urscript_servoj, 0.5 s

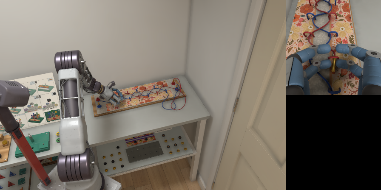R joints -36 44 104 112 -50 45, 869 204 39, 50 -51 -70, -70 -72 2, 8, tips 18 -12 131, 18 12 131, -18 13 131, -18 -12 131. Torso joints 376. Camera -12 -548 1082, 62 41 -66, 51 -86 -5
servoj([-0.6364, 0.7689, 1.8116, 1.9573, -0.8659, 0.7809])
rq_move(238)
set_thumb([0.018, -0.012, 0.131])
set_index([0.018, 0.012, 0.131])
set_middle([-0.018, 0.013, 0.131])
set_ring([-0.018, -0.012, 0.131])
set_torso([0.376])

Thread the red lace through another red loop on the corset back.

servoj([-0.6370, 0.7747, 1.8110, 1.9531, -0.8637, 0.7877])
rq_move(255)
set_thumb([0.018, -0.005, 0.131])
set_index([0.018, 0.005, 0.131])
set_middle([-0.018, 0.010, 0.130])
set_ring([-0.018, -0.009, 0.130])
